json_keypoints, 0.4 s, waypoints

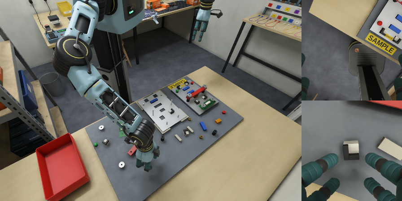R 438 -523 69, 9 0 -100, 0 100 0, 32, tips 19 -24 131, 19 24 131, -19 24 131, -19 -24 131. L 436 182 316, 0 0 -100, 0 -100 0, 112, tips 19 66 131, 19 -66 131, -19 -66 131, -19 66 131. Base. Camera 550 -733 716, -29 60 -75, 91 42 -1
{"right": {"points": [427.5, -523.8, 188.3, 437.8, -549.7, 68.6, 437.6, -497.3, 68.8], "thumb": [18.6, -24.2, 130.6], "index": [18.6, 24.4, 131.2], "middle": [-18.6, 24.4, 131.2], "ring": [-18.6, -24.4, 131.0]}, "left": {"points": [436.1, 181.8, 435.5, 435.9, 116.1, 315.5, 435.8, 247.8, 315.6], "thumb": [18.6, 66.1, 131.0], "index": [18.6, -66.2, 131.0], "middle": [-18.6, -66.2, 131.0], "ring": [-18.6, 66.2, 131.0]}, "base": [0.0, 0.0, 0.000]}

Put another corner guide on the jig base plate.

{"right": {"points": [427.9, -523.6, 160.8, 439.0, -546.5, 41.1, 436.9, -498.9, 41.3], "thumb": [18.5, -20.2, 131.6], "index": [18.6, 19.4, 131.2], "middle": [-18.6, 19.4, 131.2], "ring": [-18.6, -19.4, 131.0]}, "left": {"points": [436.1, 182.2, 435.5, 436.0, 116.3, 315.5, 435.9, 248.0, 315.5]}}
